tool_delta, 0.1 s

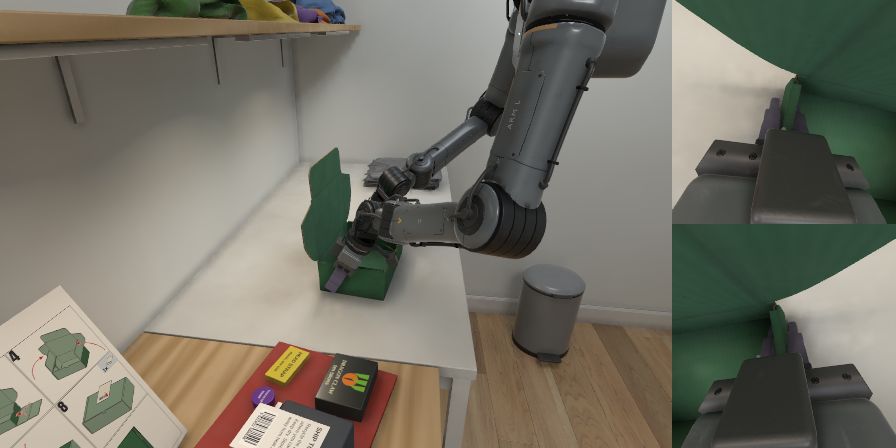R 53 554 1081, -46 87 17, 31 -2 95, 14. L -20 557 850, -46 88 11, 28 2 96, 15. Base. Camera 582, -1 42 91, 100 3 0

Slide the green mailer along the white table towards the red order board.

R499502502499502500498 L495499512502503500498 B500500500
